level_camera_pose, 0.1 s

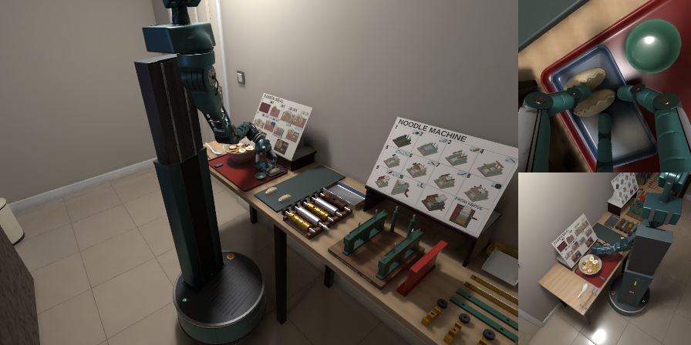R 11 801 1443, 21 94 -27, -89 30 35, 41, tips 0 -30 152, 24 14 152, -25 14 152. Base. Camera 836, -2 50 87, 100 5 0
R503700611521594473411530535041t500500500i500500500m500500500 B500500500

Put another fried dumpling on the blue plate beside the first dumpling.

R503699611521594473411530535044i504502501m500501500
